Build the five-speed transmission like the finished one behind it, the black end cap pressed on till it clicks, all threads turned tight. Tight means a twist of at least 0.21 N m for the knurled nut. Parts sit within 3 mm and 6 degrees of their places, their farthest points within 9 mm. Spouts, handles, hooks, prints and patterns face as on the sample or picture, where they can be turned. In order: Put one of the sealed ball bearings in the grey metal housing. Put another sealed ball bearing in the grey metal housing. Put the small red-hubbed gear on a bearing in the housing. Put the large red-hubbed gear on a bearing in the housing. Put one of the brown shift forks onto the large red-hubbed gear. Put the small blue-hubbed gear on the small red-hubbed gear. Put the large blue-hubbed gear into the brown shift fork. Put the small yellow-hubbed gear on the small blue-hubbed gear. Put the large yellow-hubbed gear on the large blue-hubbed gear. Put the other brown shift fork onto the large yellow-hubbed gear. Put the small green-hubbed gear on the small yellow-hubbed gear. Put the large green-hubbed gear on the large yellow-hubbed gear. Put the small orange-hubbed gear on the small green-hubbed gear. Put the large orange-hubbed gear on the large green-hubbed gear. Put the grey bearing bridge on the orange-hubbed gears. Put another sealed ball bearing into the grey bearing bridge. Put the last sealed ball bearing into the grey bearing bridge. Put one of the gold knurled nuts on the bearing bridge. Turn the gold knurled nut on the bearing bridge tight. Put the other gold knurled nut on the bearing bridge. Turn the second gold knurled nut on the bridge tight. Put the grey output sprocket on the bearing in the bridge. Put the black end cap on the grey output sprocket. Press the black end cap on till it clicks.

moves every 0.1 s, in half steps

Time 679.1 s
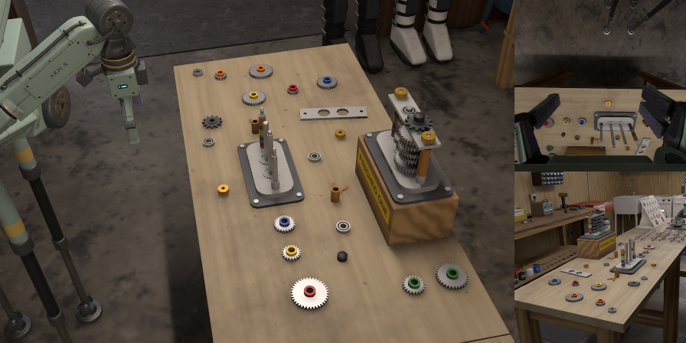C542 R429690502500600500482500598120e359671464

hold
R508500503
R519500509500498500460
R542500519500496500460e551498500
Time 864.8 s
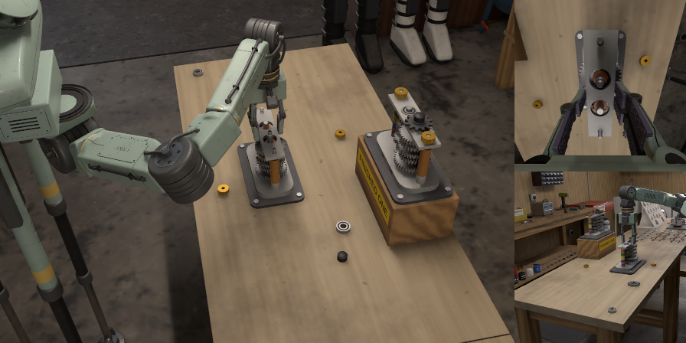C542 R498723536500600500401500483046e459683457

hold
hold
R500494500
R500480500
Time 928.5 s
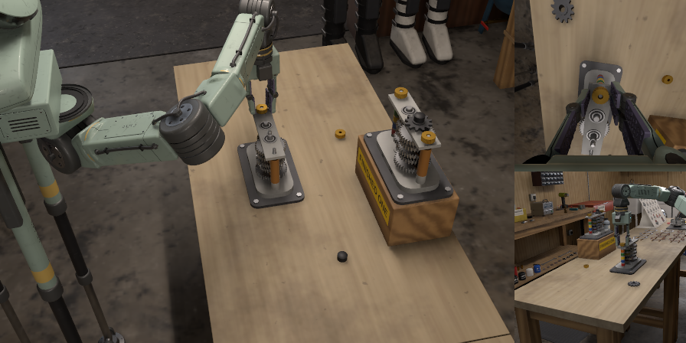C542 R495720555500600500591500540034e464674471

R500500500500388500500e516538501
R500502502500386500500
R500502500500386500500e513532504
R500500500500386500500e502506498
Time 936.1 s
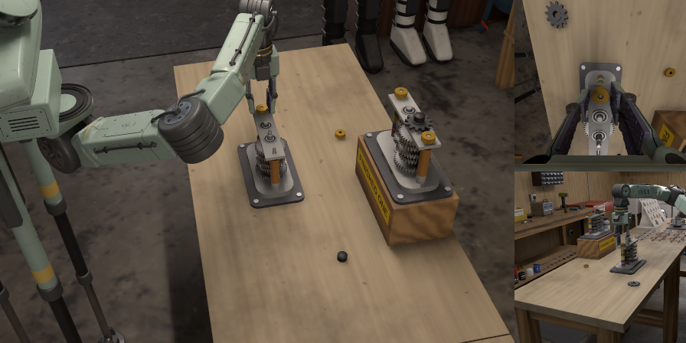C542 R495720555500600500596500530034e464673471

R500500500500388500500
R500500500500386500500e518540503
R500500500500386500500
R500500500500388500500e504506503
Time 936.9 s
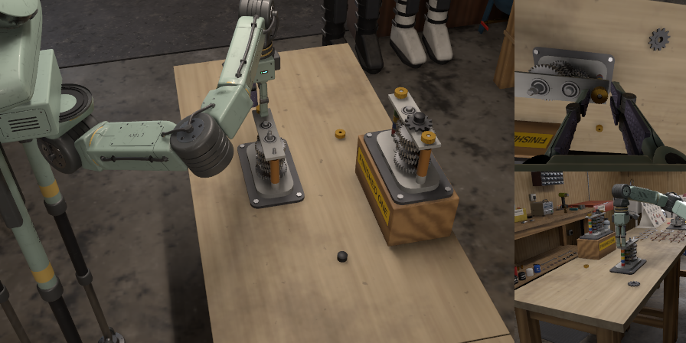C542 R495720555500600500464500593034e468681472

R500500500500386500500e500500500
R500500500500386500500e502504500
R500498500500386500500e498494500
R500500500500388500500e500502500
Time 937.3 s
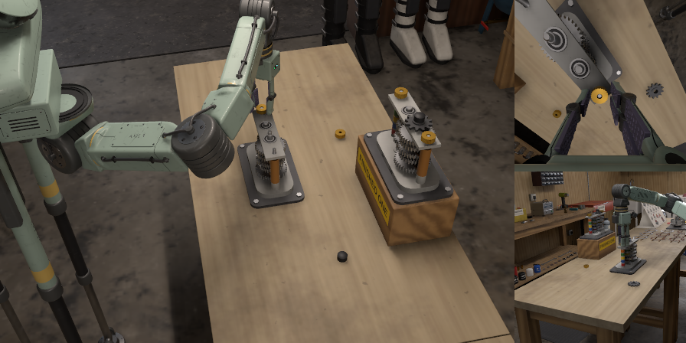C542 R495720555500600500407499537034e468681472

R500500500500388498500e498498500
R500500500500388498500e500500500
R500498500500386500500e502502500
R500500500500388500500e500498500
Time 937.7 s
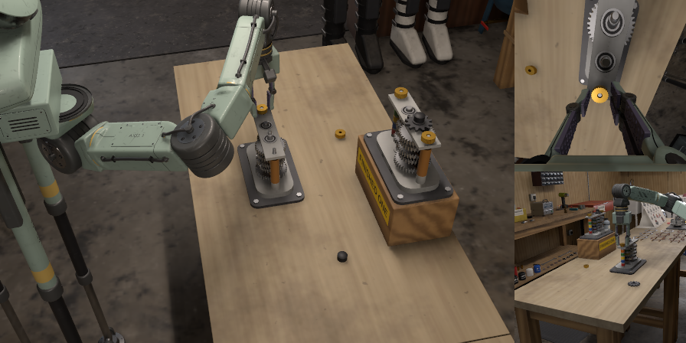C542 R495720555500600500409500458034e468681472

R500502500500384500500e502506500
R500500500500386500500e498496500
R500500500500386500500e500502500
R500498500500388498500e498496500
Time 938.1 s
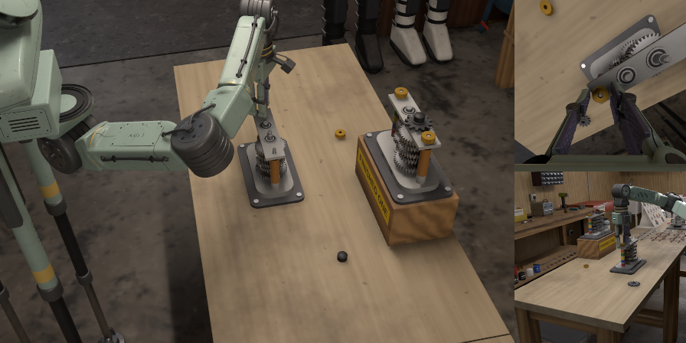C542 R495720555500600500470500405034e468681472

R500500500500386500500e500500500
R500500500500386500500e502502500
R500502500500386500500e500498500
R500500500500386498500e502506500
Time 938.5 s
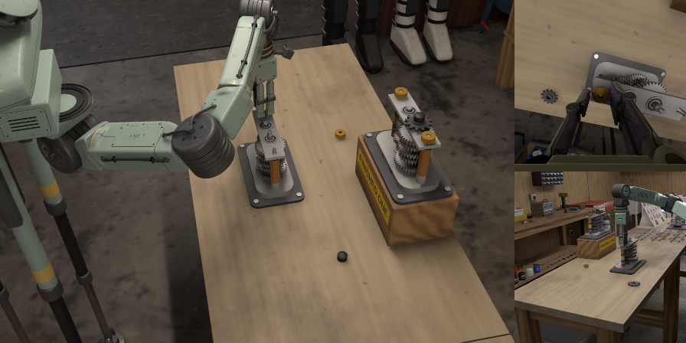C542 R495720555500600500550500413034e468681472

R500500500500394500500
R500500500500430500500e508520503
hold
hold
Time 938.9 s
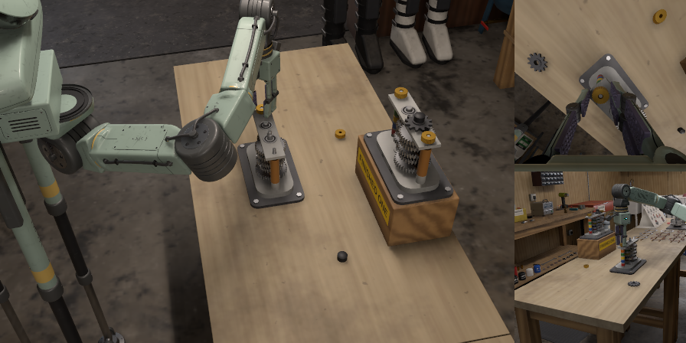C542 R495720555500600500586500449034e469684472

R500500500500500500482
hold
hold
hold
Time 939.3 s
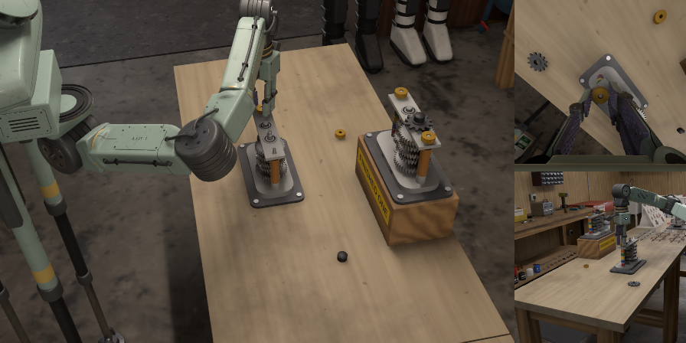C542 R495720555500600500586500449027e469684472

hold
hold
R500500500500508500500
R500500500500546500500
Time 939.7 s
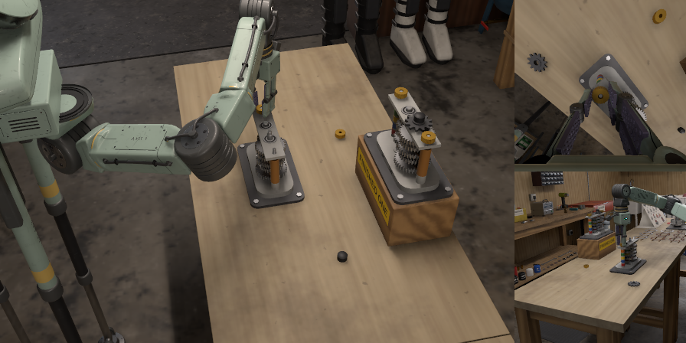C542 R495720555500600500585500447026e469684472

R500500500500586500500e488472496
R498500500500608500500
R498500500500612500500e483460495
R498500500500612502500e482458497
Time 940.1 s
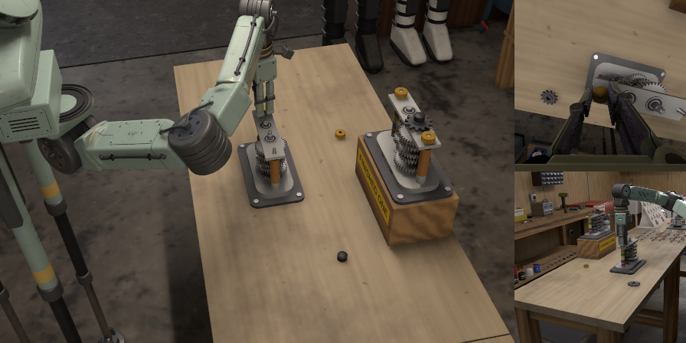C542 R495720555500600500530500405026e466678471

R498500500500612502500
R498500500500614500500
R498500500500612500500e494488499
R498498500500612500500e500502500
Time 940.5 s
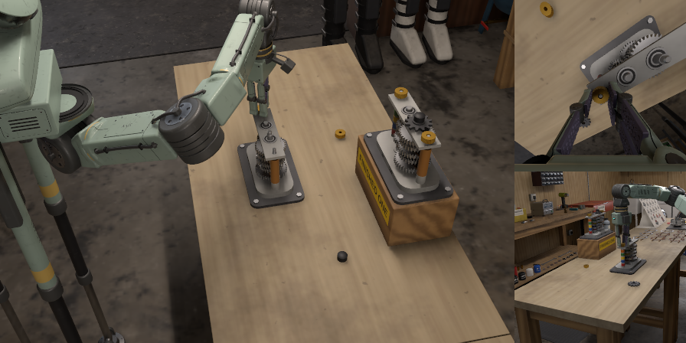C542 R495720555500600500451500413026e464672471

R498498500502610500500
R498498502502612500500e502504500
R498498502500614500500
R498498502500614500500e504506501
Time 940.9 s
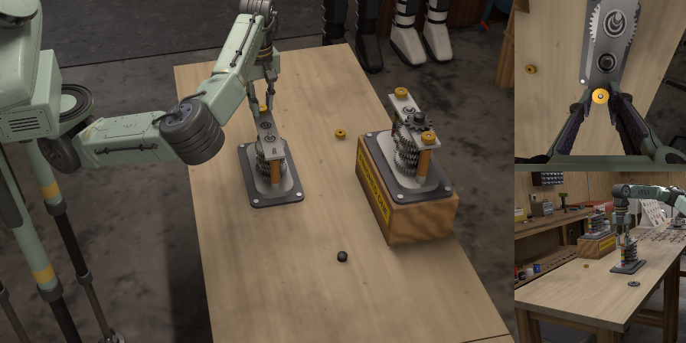C542 R495720555500600500403500475026e464672471

R498498502502614500500
R498498502502610500500e502506498
R498498502502612500500
R498498502502612502500e502504500
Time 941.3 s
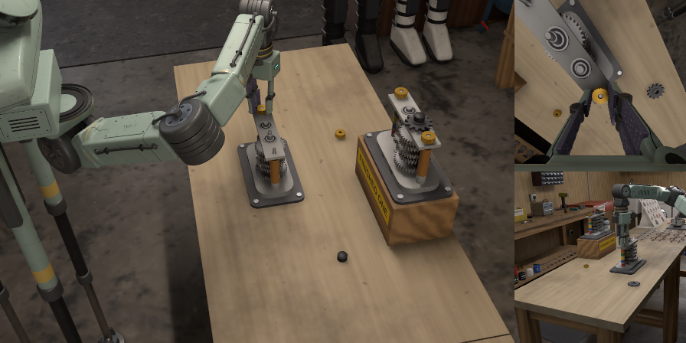C542 R495721555500600500416500554027e464672471

R498498502500612502500e502504500
R498498502500614500500e504508501
R498498502500608500500
R498500502502568500500e500500500
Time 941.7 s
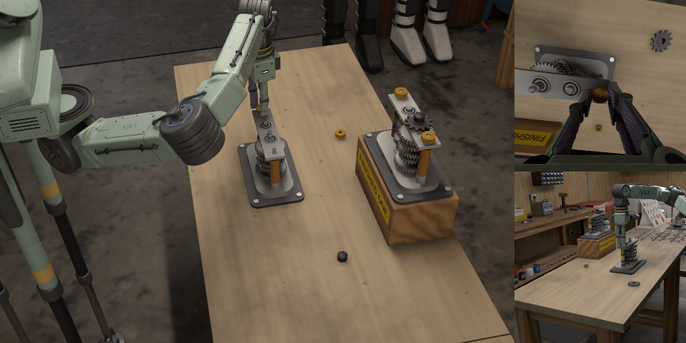C542 R495720555500600500479500598027e464672471

R500500502502526500500
hold
hold
R500500502500546500500e502502502
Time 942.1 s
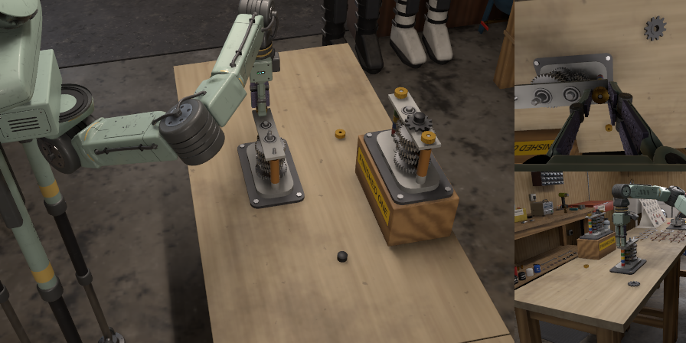C542 R495720555500600500490500600026e464673471

R500500502500582500500e502504500
R500500502502566500500
hold
hold
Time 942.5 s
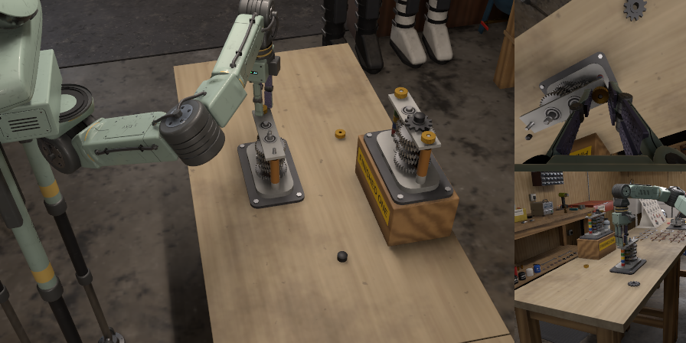C542 R495720555500600500529500596026e464673471

hold
R500500502500500500510
R500500502500500500508
hold
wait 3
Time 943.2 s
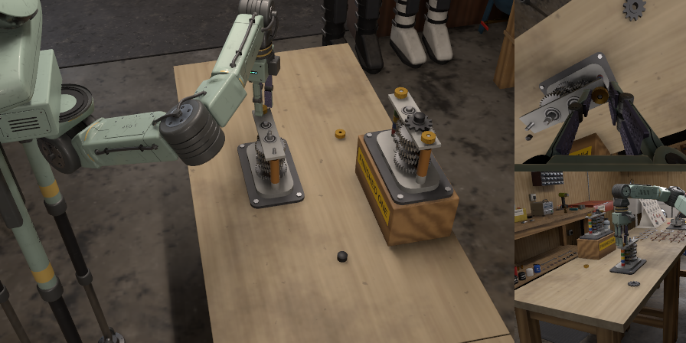C542 R495720555500600500530500596032e464673471

hold
hold
R500492500
R500480500
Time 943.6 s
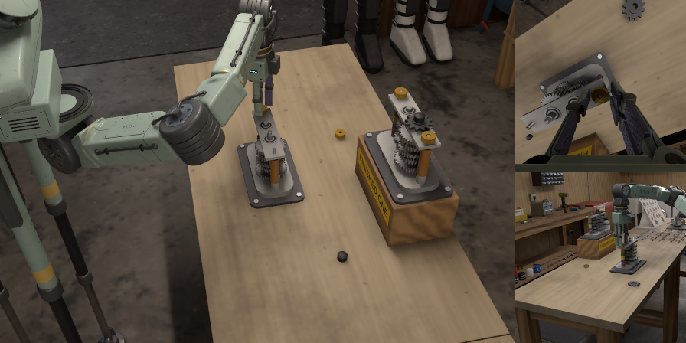C542 R495719555500600500530500596034e464673471

R502476500500494500500
R506480501500484500500
R513486504500472500500
R519488505500464500500
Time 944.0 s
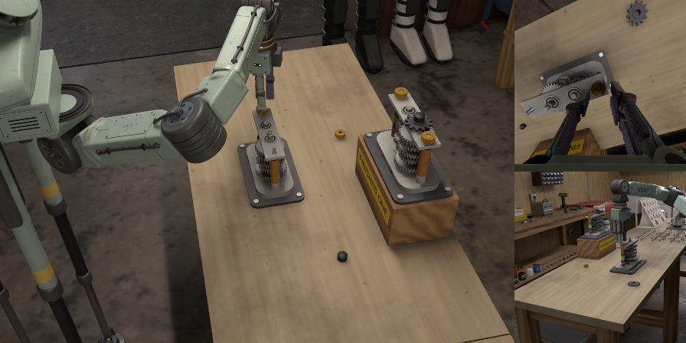C542 R497715556500600500515500599034e465673473

R523492506500462500500
R523494506500462500500e512506516
R525496506500462500500
R525498506500462500500
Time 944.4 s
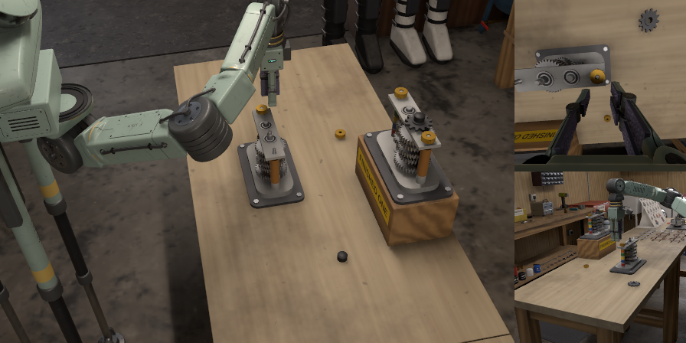C542 R502714557499600501488499599034e467675476

R525502506500462500510
R525502508500462498500
R525502508500460498500
R525502506498460498500e509508518
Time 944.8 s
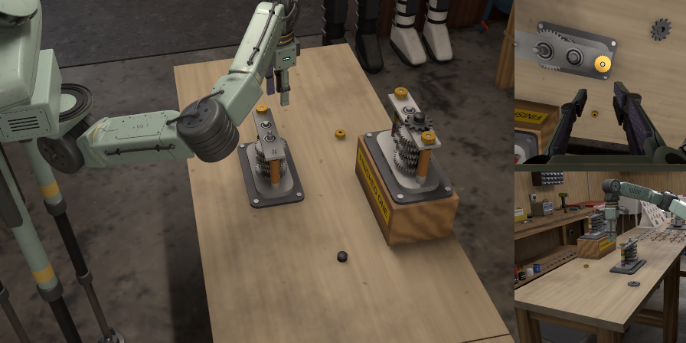C542 R507714559500600501460499592044e470678479

R525504506498462500500e508506515
R525504506500462500500e508506515
R525504506500462500500
R525506506500462498500
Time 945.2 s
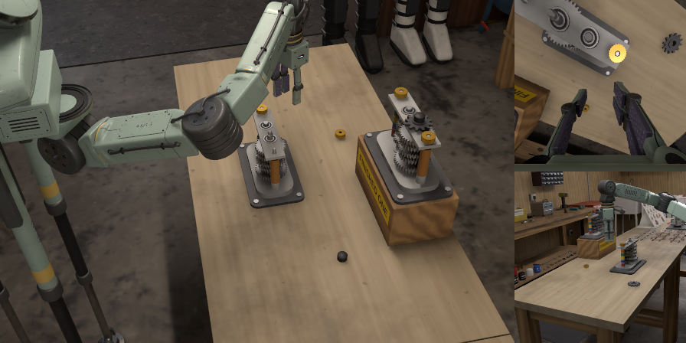C542 R512715560499600500436500577044e472680483

R523506508500462498500
R523506506500462500500
R523506506500462500500e504498515
R525508508500462498500e498482512
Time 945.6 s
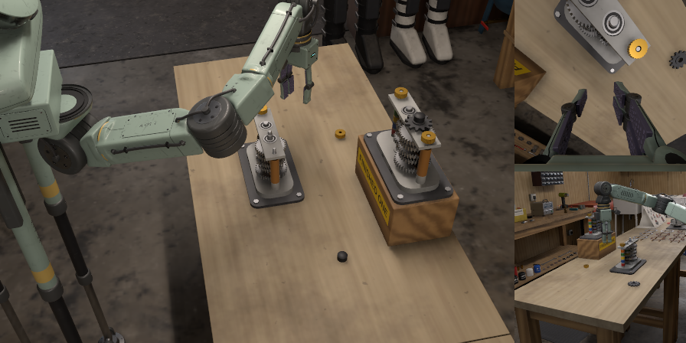C542 R517717561499600500417499556044e474682486

R523508508500462498500e500486512
R523508506500462500500e506502515
R523510506500462500500e508510515
R523512506500462500500e508512515
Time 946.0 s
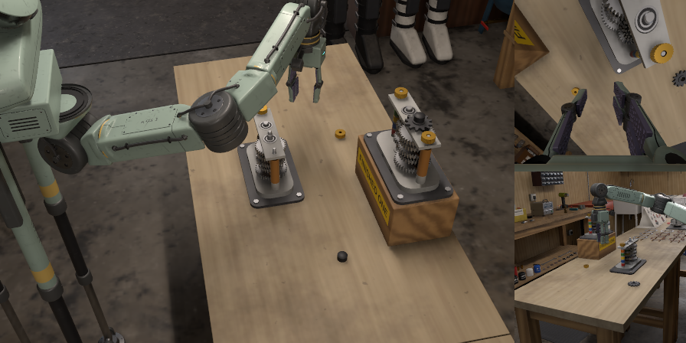C542 R522719563500600500405500531044e475681489

R523510506500462498500e508512515
R523512506500460498500e508510515
R523512506500460498500
R521512506500462500500
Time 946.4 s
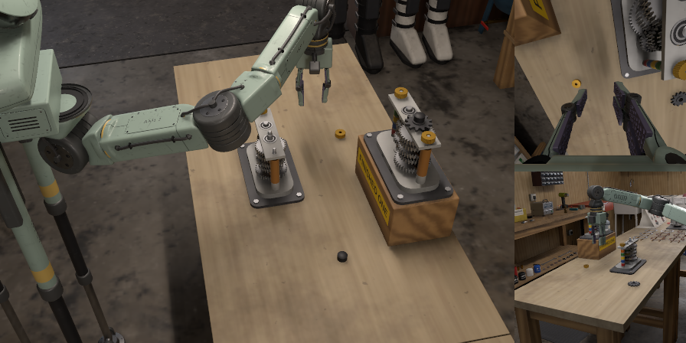C542 R527721564500600500400500502044e476683493

R521512507500462500500
R521514507500462500500
R521514506500462498500
R521514506500462498500
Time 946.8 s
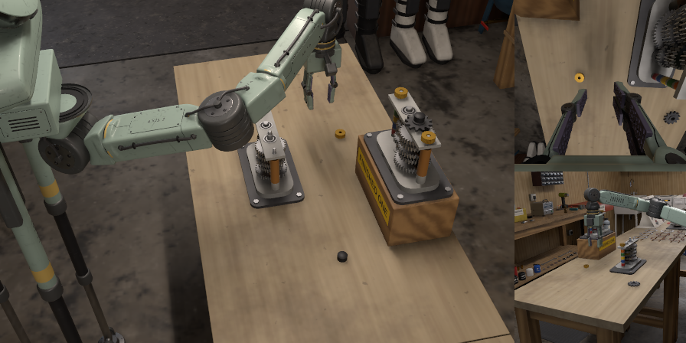C542 R532724565500600500403500475044e478686496

R521514506500462500500e503504517
R519516505500462500500e502500514
R519516505500462498500e504506513
R517516505500462498500
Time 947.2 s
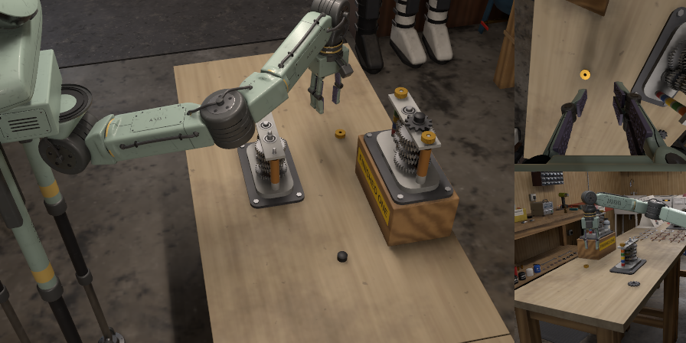C542 R536727566500600500414500449044e478688500

R517518505500462500500
R517518505500462500500
R517520505500460500500
R517520505500460498500
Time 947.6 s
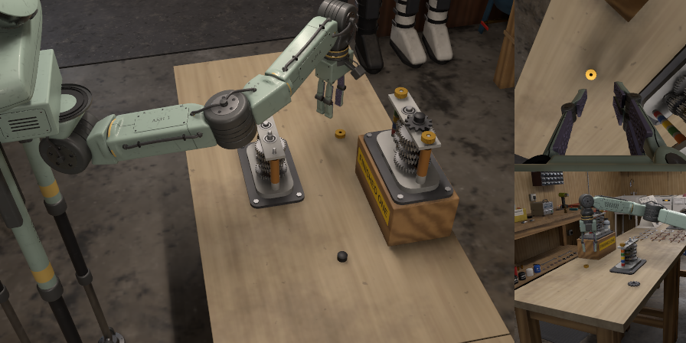C542 R540731567499600500433500426044e480691503

R515520505500462498500
R513520504500464500500e502502512
R513522504500462500500
R514522502500462500500
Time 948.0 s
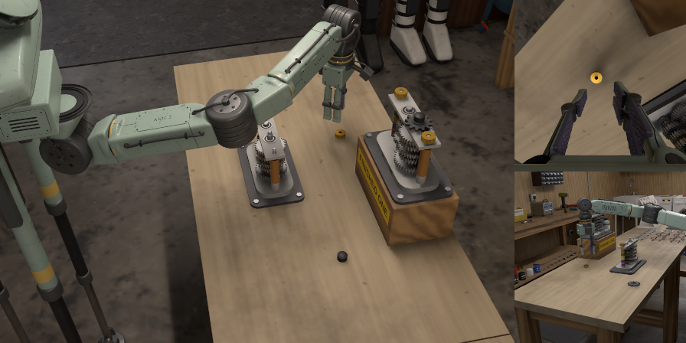C542 R543736568500600500455500411044e480692505

R512522502500460498500
R510524504500460498500
R508524503500462500500
R508524501500464500500
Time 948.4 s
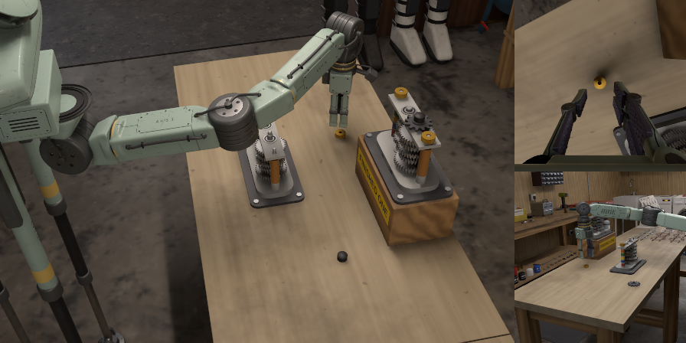C542 R545741569500600500483500402044e481695507

R506524501500464500500
R504522501500468500500
R502516500500474500500
R502512500500480500500
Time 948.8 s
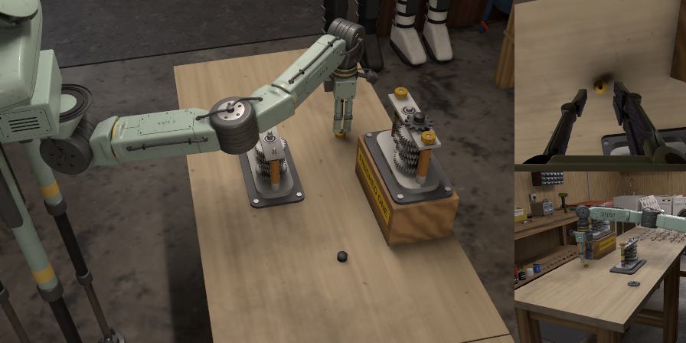C542 R545745569499600500505500400044e481698507

R500508500500488500500e499500496
R500504500e498492498
Re498496498
hold
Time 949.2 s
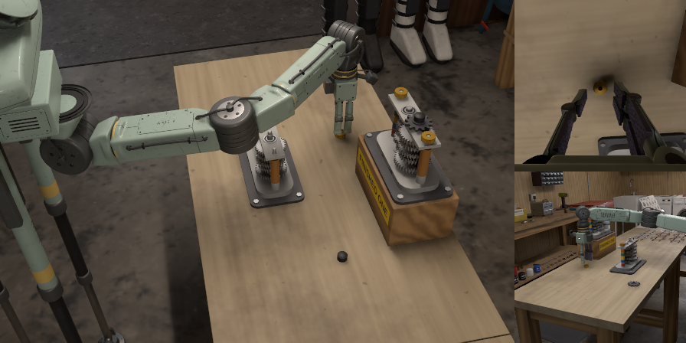C542 R546746569500600500508500400044e481698507

hold
hold
R500508500
R500516500
R502528500
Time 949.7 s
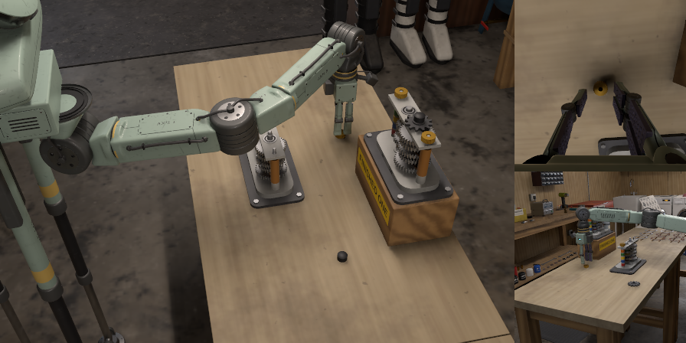C542 R545747569499600500508500400044e481699507

R502534500
R500532500
R500522500500500498500
hold
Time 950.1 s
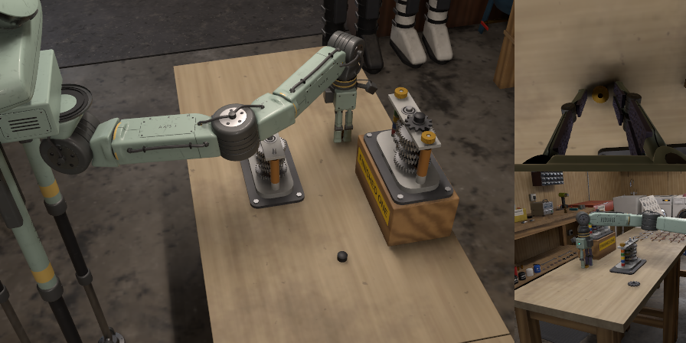C542 R546754569500600500508500400044e481702506

hold
hold
R500500500500500500472
hold
hold
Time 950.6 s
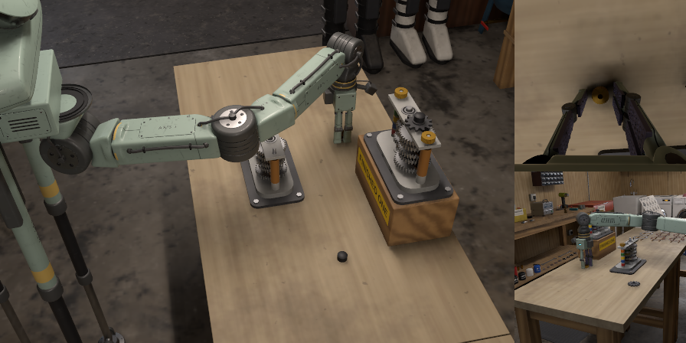C542 R546754569500600500508500400041e481702506

hold
hold
hold
hold
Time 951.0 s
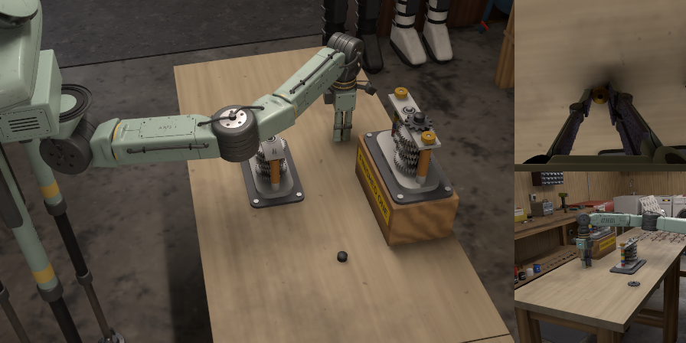C542 R546754569500600500508500400027e481702506

hold
R500492500
R500482500
R496460497
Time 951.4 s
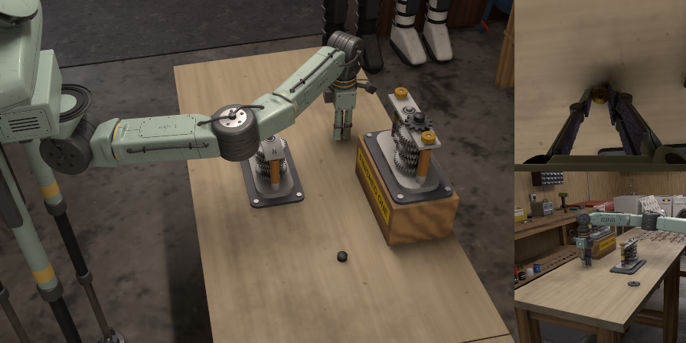C542 R546752569500600500508500400026e481702506

R491434492e497462495
R485416481e493450483
R475406470
R466408458
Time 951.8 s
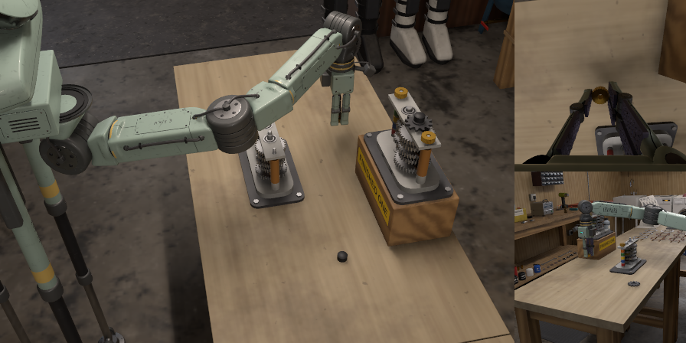C542 R542736565501600500508500400026e480693502

R458414449e483456443
R451420441e473442431
R445430436e467446426
R439438429e466460422
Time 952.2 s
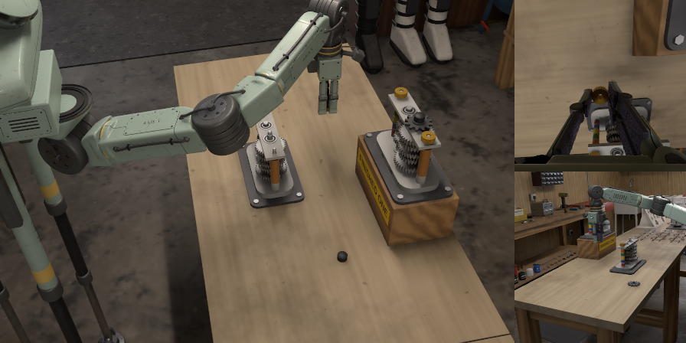C542 R533719554501600500508500400026e475682488

R437450425e463474419
R436460423e459482418
R432466418e453488415
R430478418e451494417
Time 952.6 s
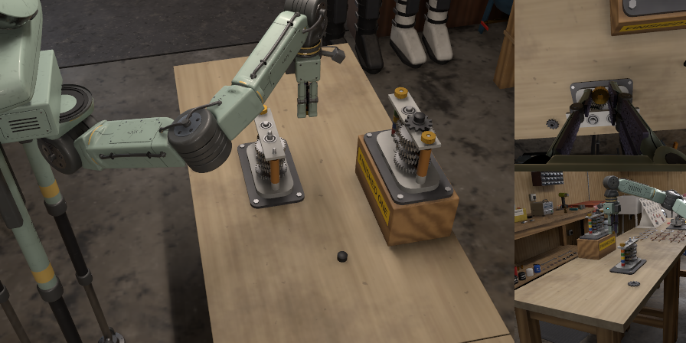C542 R519710538501600500508500400026e466678470

R430492418e437486413
R432506420e430482418
R439520427e435498427
R452528446e452514444
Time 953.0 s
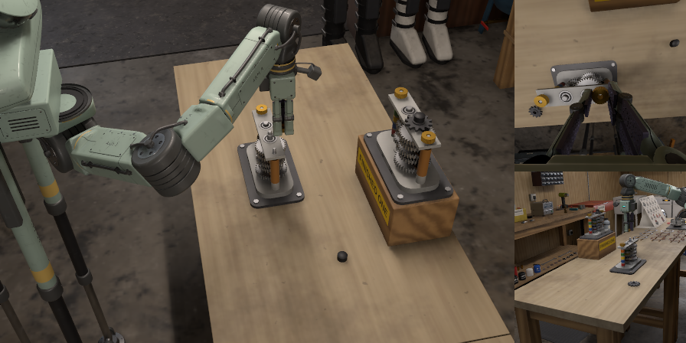C542 R505710521501600500508500400026e452676452

R473528469e475516468
R488520486
hold
R500502498
